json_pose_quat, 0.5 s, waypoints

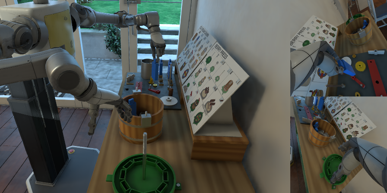R 461 -408 1055, 0 0 -100, 68 73 0, 104, tips 9 -10 133, 25 112 135, 6 113 135, -11 113 131. L 547 232 1048, 0 1 -100, -54 84 1, 11, tips 15 -31 134, 16 -68 136, 7 -48 68, -11 -47 60. Base. Camera 653 -925 1463, -12 86 -50, 99 15 2
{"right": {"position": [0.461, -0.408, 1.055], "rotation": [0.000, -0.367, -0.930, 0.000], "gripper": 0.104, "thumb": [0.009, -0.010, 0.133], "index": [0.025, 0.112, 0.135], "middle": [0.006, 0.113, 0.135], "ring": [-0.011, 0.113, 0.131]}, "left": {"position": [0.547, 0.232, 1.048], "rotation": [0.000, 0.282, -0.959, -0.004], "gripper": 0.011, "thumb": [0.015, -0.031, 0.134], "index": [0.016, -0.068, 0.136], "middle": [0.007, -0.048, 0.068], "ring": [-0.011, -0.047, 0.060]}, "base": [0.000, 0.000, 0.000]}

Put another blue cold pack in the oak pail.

{"right": {"position": [0.462, -0.408, 1.055], "rotation": [0.000, -0.367, -0.930, -0.001], "middle": [0.007, 0.113, 0.135]}, "left": {"position": [0.532, 0.058, 1.107], "rotation": [-0.002, 0.444, -0.896, -0.001], "gripper": 0.000, "thumb": [0.016, -0.043, 0.131], "index": [0.018, -0.056, 0.133]}}
